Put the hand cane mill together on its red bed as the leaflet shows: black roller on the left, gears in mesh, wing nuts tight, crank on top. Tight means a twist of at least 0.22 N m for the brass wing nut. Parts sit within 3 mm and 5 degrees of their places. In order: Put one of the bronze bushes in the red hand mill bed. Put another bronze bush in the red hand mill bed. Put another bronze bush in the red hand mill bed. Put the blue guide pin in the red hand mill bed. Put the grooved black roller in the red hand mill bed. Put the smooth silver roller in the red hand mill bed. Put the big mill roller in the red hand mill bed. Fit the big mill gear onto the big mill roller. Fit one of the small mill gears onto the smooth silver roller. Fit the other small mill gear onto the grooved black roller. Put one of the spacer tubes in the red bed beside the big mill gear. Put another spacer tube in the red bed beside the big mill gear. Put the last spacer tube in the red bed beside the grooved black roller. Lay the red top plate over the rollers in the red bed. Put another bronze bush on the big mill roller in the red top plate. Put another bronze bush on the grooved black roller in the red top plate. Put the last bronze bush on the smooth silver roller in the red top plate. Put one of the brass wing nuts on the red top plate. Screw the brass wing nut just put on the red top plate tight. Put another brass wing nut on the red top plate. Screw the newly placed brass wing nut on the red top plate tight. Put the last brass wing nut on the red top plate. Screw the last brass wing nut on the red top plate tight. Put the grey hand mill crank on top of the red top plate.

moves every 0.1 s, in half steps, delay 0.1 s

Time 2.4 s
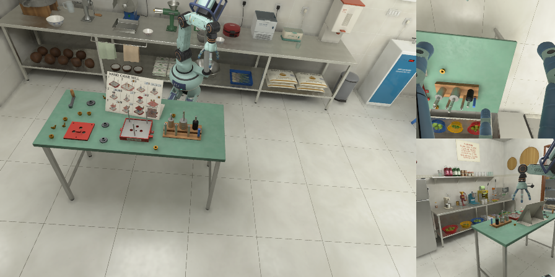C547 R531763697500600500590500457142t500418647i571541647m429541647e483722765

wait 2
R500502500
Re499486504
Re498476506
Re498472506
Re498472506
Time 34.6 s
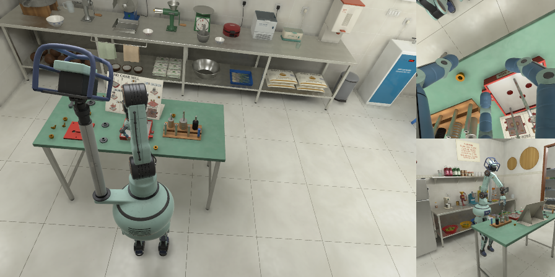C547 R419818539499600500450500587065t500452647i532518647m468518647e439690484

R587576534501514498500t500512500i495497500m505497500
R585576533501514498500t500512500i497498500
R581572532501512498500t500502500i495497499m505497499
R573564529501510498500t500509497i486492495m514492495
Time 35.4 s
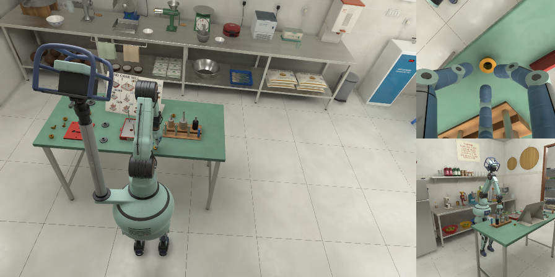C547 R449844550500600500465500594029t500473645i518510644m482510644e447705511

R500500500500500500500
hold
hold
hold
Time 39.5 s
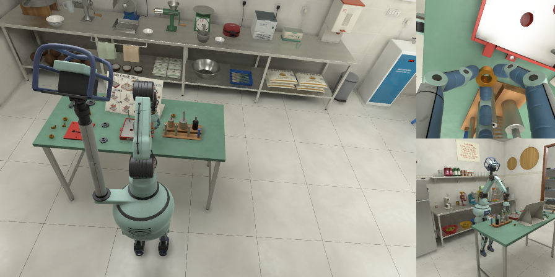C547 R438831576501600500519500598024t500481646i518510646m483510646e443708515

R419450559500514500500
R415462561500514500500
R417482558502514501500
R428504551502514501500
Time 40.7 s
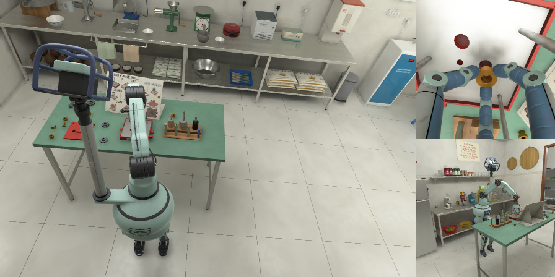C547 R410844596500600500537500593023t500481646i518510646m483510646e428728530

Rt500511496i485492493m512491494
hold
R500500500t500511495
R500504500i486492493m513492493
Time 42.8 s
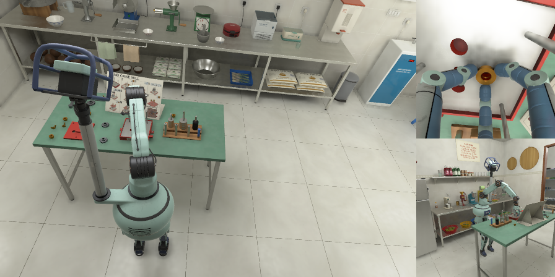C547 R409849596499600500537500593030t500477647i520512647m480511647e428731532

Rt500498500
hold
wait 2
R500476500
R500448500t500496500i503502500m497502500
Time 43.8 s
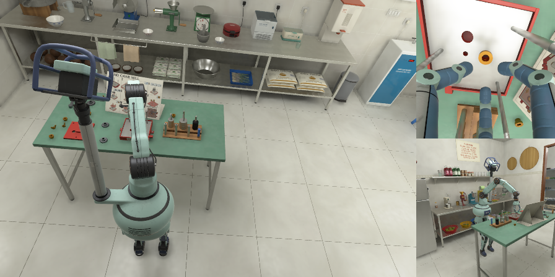C547 R409829596499600501538500593040t500471647i524514647m476514647e429722526

R459424482498518499500
R436456472498522499500
R418498467498524499500
R410532461498526499500
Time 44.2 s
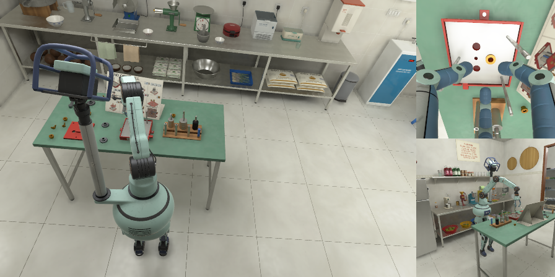C547 R398815591499600501551500586041t500471647i524514647m475514647e427714519

R407552458500526500500
R408558459500526500500
R409564458500526500500
R410564461500526503500
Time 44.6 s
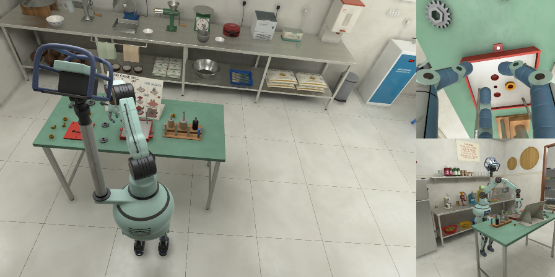C547 R378827582501600500567499574041t500471647i524514647m475514647e417718518

R416560463499524502500
R423552466500522500500
R440540473502518501500
R461528481500512503500
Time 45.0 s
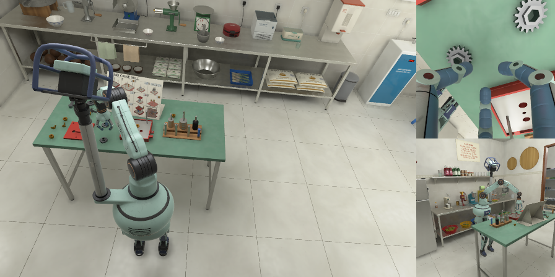C547 R360839574501600500579499561041t500471647i524514647m475514647e405726519

R483512493
R494504498
R498500499500500500500
hold
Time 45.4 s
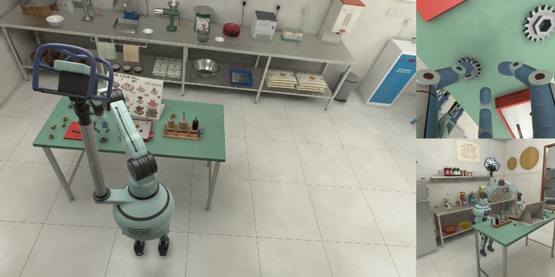C547 R356842572500600500582500558041t500471647i524514647m475514647e402729519

hold
hold
B503503500
B507507500
B512513500
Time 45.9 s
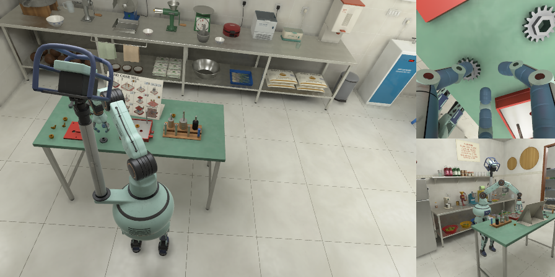C547 R356841573500600500582500558041t500471647i524514647m475514647e401729519

B517518500
B521522500
B524526500
B528529500
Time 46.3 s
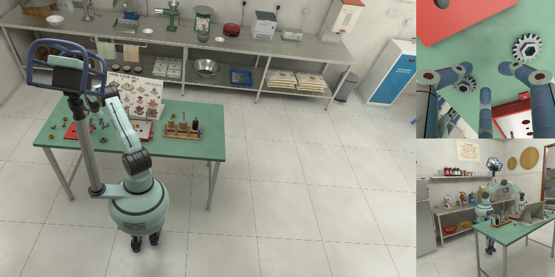C547 R347841581500600500582500558041t500471647i524514647m475514647e394729526

B531532501
B532534501
B533536500
B534536500
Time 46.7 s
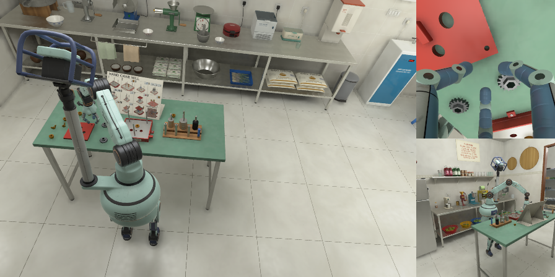C547 R332842594500600500581500558041t500471647i524514647m475514647e379729539

B534536500
B533534500
B531533500
B529531501
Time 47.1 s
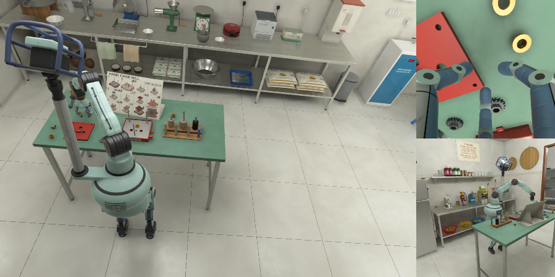C547 R316842609500600500582500558041t500471647i524514647m475514647e363729553

B526527501
B523524500
B519520500
B514515500
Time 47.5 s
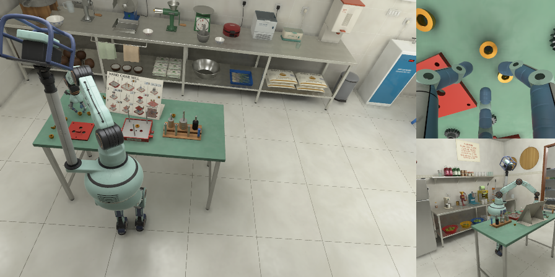C547 R303842619500600500581500558041t500471647i524514647m475514647e350729565

B509510500
B505505500
hold
hold
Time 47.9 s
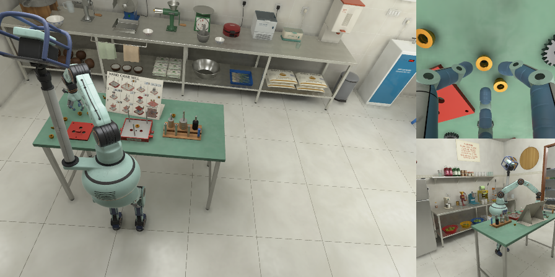C547 R299842623500600500581500558041t500471647i524514647m475514647e345729569

hold
hold
hold
hold
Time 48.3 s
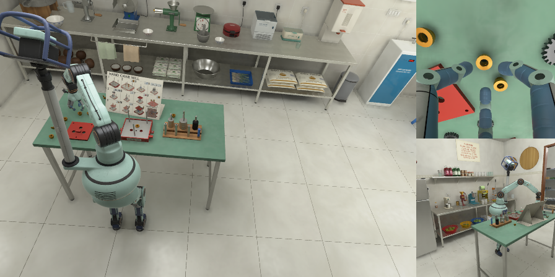C547 R300842623500600500581500558041t500471647i524514647m475514647e345729569

R500502500
R500514497
R498528496
R498538496
R498542499t500506500i495497500m505498500
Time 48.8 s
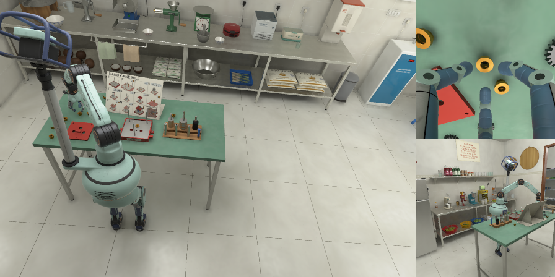C547 R299845622500600500581500558041t500471647i524514647m475514647e344731570

R500538500
R500528500t500506500m505497500
R501516498t500506500i495497500m505497500
R500506500t500506500i495497500m504497500
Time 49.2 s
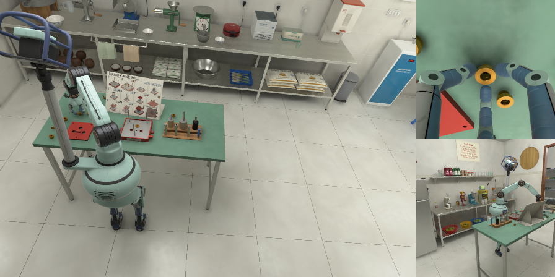C547 R299853622500600500581500558031t500477647i520512647m479512647e343735572

Rt500501500i498499500m505497500
Rt500504498i495497498m505497498
Rt500510495i487492493m513493493
Rt500517492i480488488m519489488
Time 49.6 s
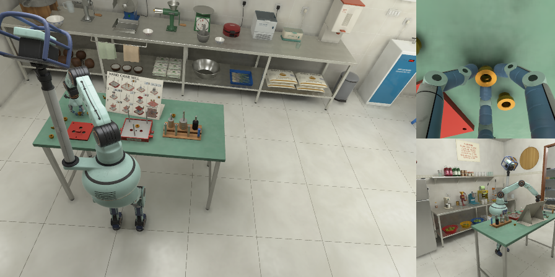C547 R299853622500600500581500558027t500479647i519511647m482511648e343735572

Rt500517492i479488488m520488488
Rm519489489
R500496500
R507478498
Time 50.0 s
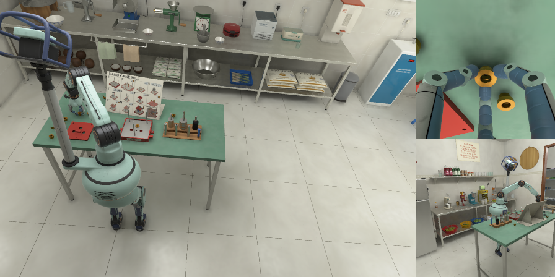C547 R299853622500600500581500558024t500480646i517510646m483509646e343736572

R516458495500498500500i481488489
R542450487500496500500
R568452476500494500500
R588456468500494500500
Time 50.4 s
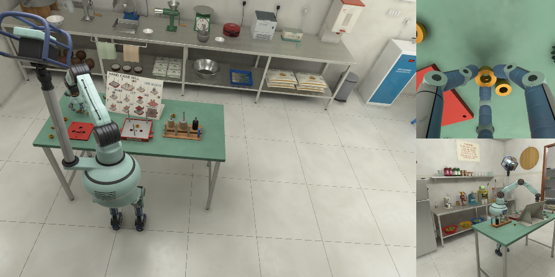C547 R304846620500600500580500559023t500480646i517510646m483509646e347728569

R598462465498494499500
R603466464498494499500
R603466464498494499500
R603466464498494499500
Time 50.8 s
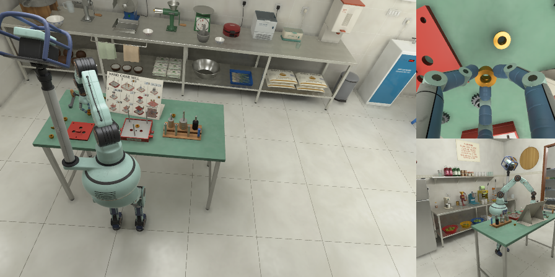C547 R325837613499600501578500563023t500480646i517510646m483509646e359713563

R602466463498494499500
R602466463498494499500
R603466464498494499500
R603468464498494499500
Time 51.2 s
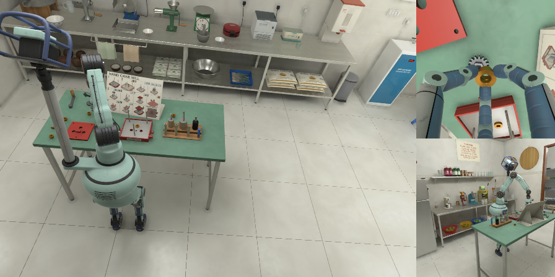C547 R347830605499600501574500567023t500480646i517510646m483509646e373702554

R603468464498494499500
R603468464500494497500
R603470464498494496500i482487489m520491489
R606476464497494498500
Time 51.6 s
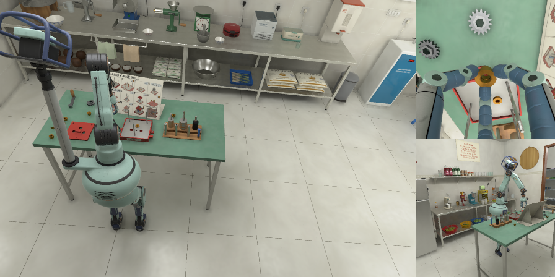C547 R370823597499600501571500570023t500480646i517510646m483509646e384694543

R606486464498494499500
R598496465500494497500
R584508470500496497500
R558536478498496499500
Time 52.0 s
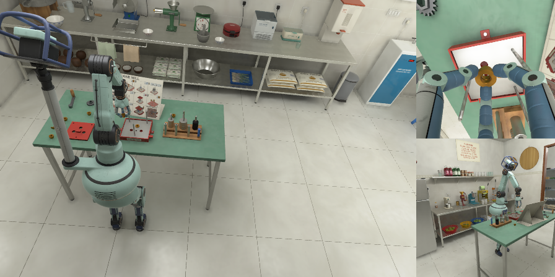C547 R392820589499600500568501574023t500480646i518509646m483510646e390690534

R533562489i480488489m518489490
R514582498
R503588500
R500572500
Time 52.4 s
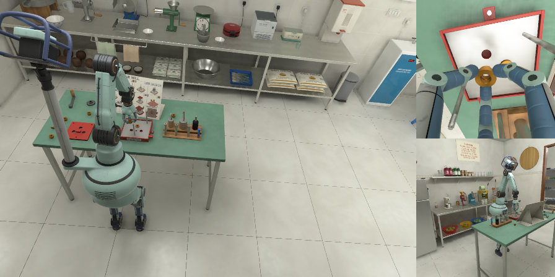C547 R401832586499600499566501575023t500480646i518510646m483510646e394694544

R501546498
R501522498
hold
R498500499
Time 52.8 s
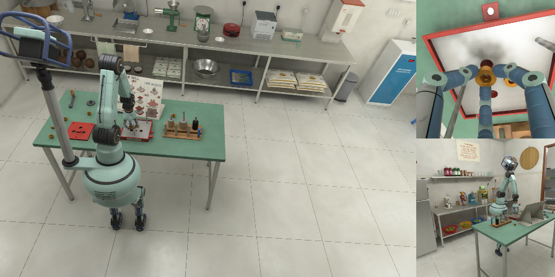C547 R401843585500600499566501575023t500480646i517510646m483510646e395700555

hold
hold
R500504503
R499508504
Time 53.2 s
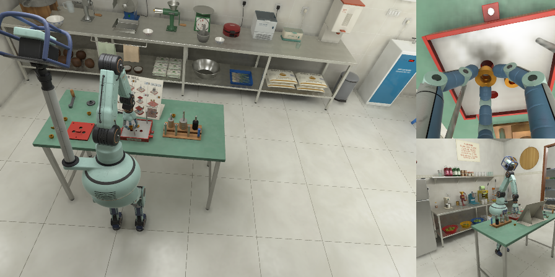C547 R401843585500600499566501575023t500480646i517510646m483510646e395700555

R498510503
R499510502
R500510500
R501510498
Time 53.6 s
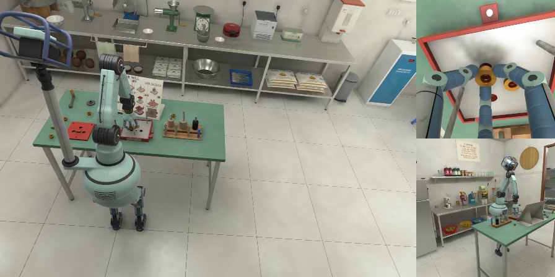C547 R400846586500600499566501575023t500480646i517510646m483510646e395702557

R501510498
R500510500
R500510500
R500508500
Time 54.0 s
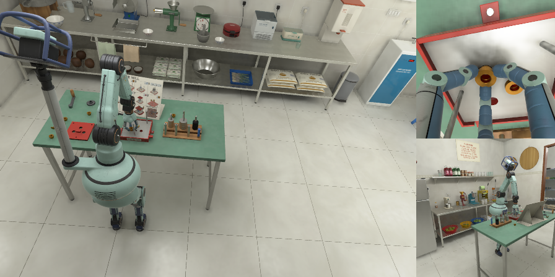C547 R400848586500600499566501575023t500480646i517510646m483510646e396703559

R500504500
hold
hold
Rt500513494i485491492m514492493
R500498500t500504498i495497498m505497498
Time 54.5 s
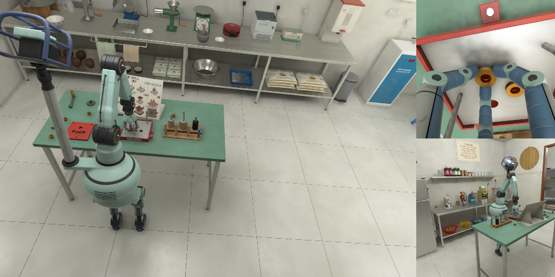C547 R400849586500600499566501575023t500480646i517510646m483510646e396704560

Rt500499500i501500500m499500500
R500498500t500497500i503501500m498502500
Rt500495500i504502500m496503500
Rt500495500i505503500m496503500
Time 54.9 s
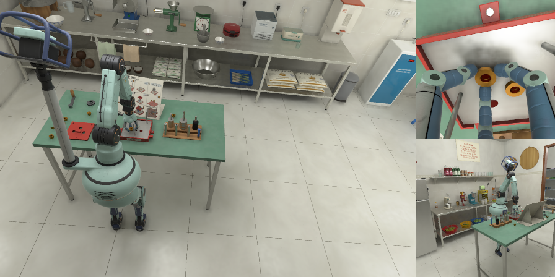C547 R400849586500600499566501575029t500478647i520511647m481511647e396704560

Ri503502500
R500498500
R500482500
R500460500t500498500i502501500m498501500
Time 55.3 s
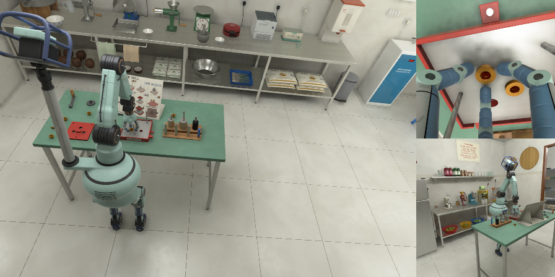C547 R400848586500600499566501575037t500473647i523513647m477513647e396704560

R500430500
R500404500
R500392500
R502392501
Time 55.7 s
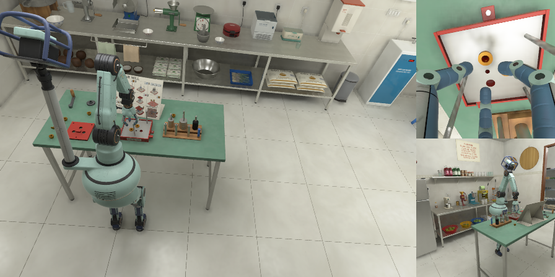C547 R400831586500600500566500575041t500471647i525514647m475514647e394695546

R516410512499506502500
R534430525499516502500
R561456542500522500500
R580474557498524499500
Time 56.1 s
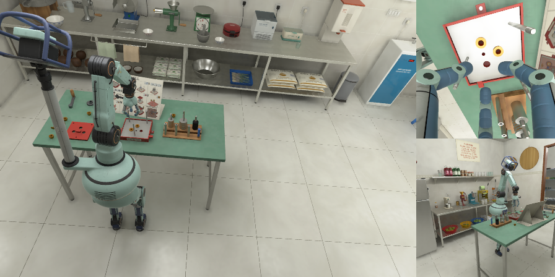C547 R406813589499600500572501569041t500471647i525514647m475514647e392689530

R591486565498526499500
R593494566500526500500
R594500565501524498500
R594504565501524498500
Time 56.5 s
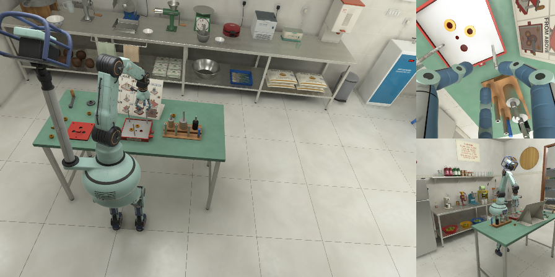C547 R425810603498600500584502554041t500471647i525514647m475514647e399693540

R594508565501526498500
R596512566500526497500
R593516566500524497500
R593518566501526498500
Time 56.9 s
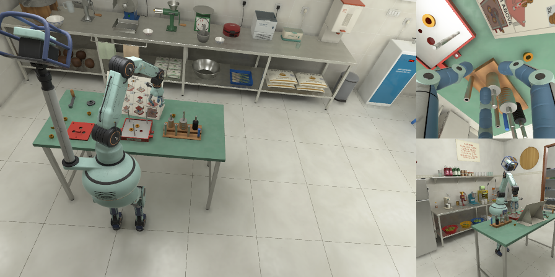C547 R446811618499600499593502537041t500471647i525514647m475514647e410701553

R591518565501526498500
R590518564502524497500
R577526554502524497500
R559540541501522498500
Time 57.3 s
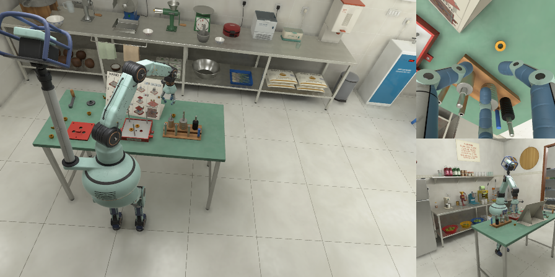C547 R466815632499600499598501519041t500471647i525514647m475514647e422715565

R534566525501514498500
R512592511
R500602503
R497600500503500500500
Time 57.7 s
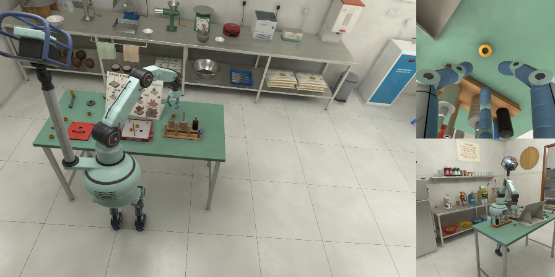C547 R473831636499600499600501510041t500471647i525514647m475514647e429728572

R499576502
R500554500
R498528499
R498510499
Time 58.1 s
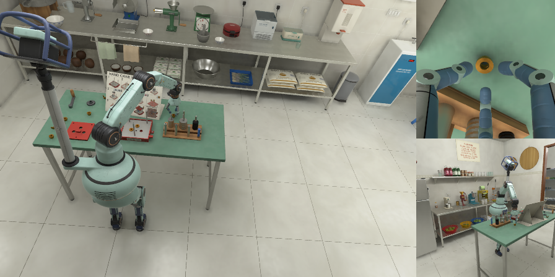C547 R473846636499600500600501510041t500471647i525514647m475514647e432737576

hold
hold
R499514502498512499500
R496528502498520499500t500506500i495498500m505497500
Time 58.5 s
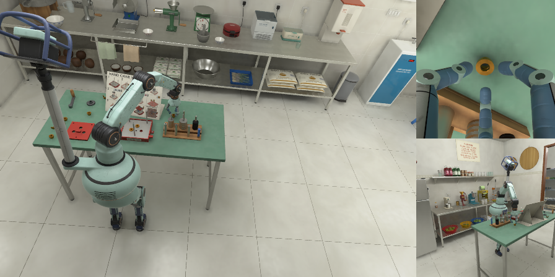C547 R473847636499600500600500509041t500471647i525514647m475514647e432737577

R496532502498514499500
R499526502t500506500i495498500
Rt500506500i495497500m505497500
R500504500t500506500i495497500m505497500
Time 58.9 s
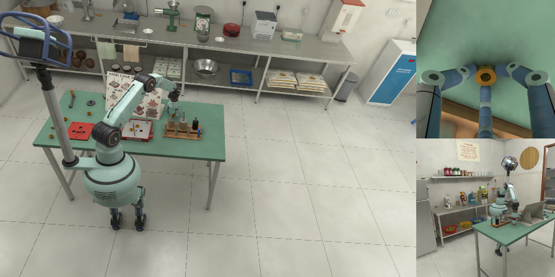C547 R472853637500600499600500500030t500477647i520512647m480512647e432741578

Rt500501500i495497500m505497500
Rt500504498i495497498m505497498
Rt500510495i487492493m512493493
Rt500517492i481489488m519489488
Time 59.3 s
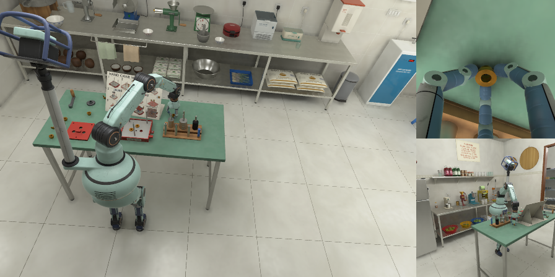C547 R472853637500600499600500500026t500479647i518511647m482510647e432741579

Rt500517492i480488488m520489488
Rt500517492
R500494500
R500474500
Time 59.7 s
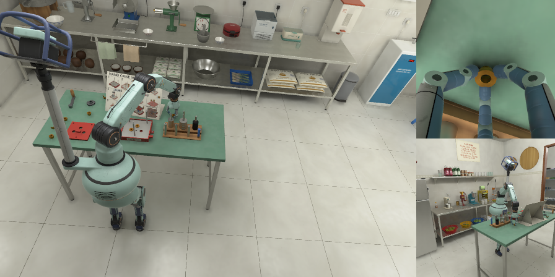C547 R472853637500600499600500500023t500480646i517510646m483509646e432741579

R500448500
R500418500
R500394500500500500500
R500384500
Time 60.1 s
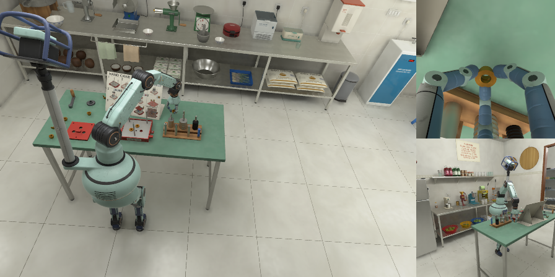C547 R472839637500600500600500500023t500480646i517510646m483509646e431735576

R497386498
R483410485500498500500
R468436469500496500500
R445458447499496502500
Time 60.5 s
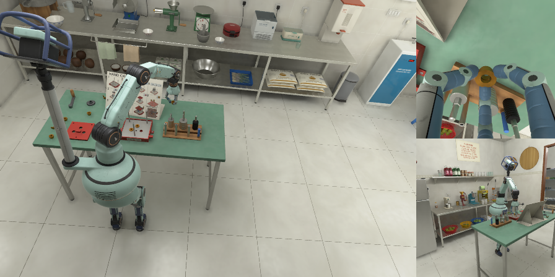C547 R469818634501600500600499501023t500481646i517510646m483509646e426722569

R423478429499494502500
R414484421500494500500
R411486419499494502500
R412486417499494502500i482487489m520490489
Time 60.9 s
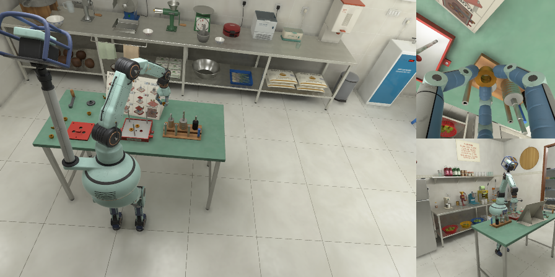C547 R453812619501600501600499505023t500481646i517510646m483509646e415706558

R413488419499494502500
R413492419499494502500
R413502419497494500500
R417524424497494500500
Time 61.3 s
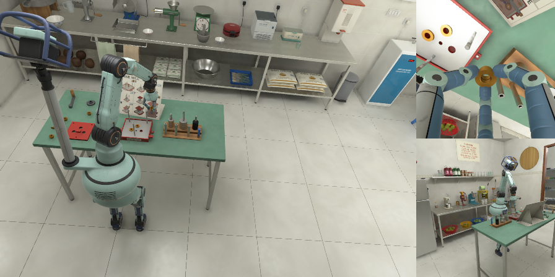C547 R433811600501600501600499510023t500480646i517510646m483509646e403694543

R424548431499494502500
R444572448499494502500
R462590464
R482600484499498502500
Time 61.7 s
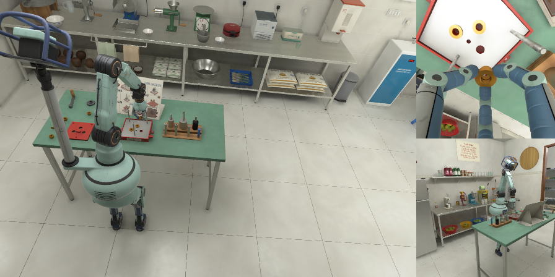C547 R419823587501600500599499514023t500480646i517510646m483509646e398691537

R496598495
R500578500
R500552500502500501500
R500524500
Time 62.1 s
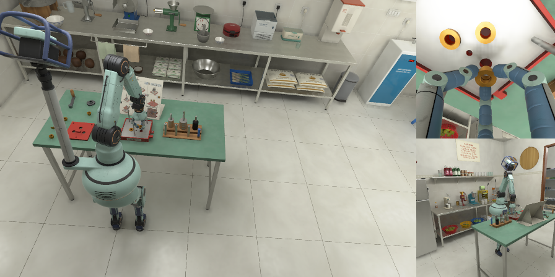C547 R418843586500600500599500515023t500480646i517510646m483509646e403700553

hold
R500500500
hold
hold
R501504498
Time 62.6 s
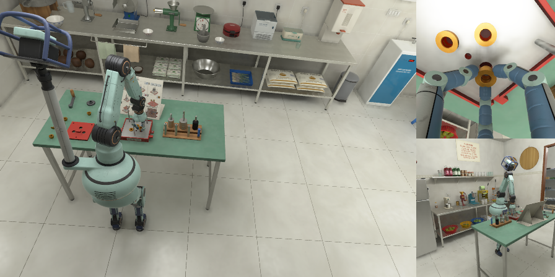C547 R418844586500600500599500515023t500480646i517510646m483509646e404702556

R501508498
R500510500
R500510500
R500510500
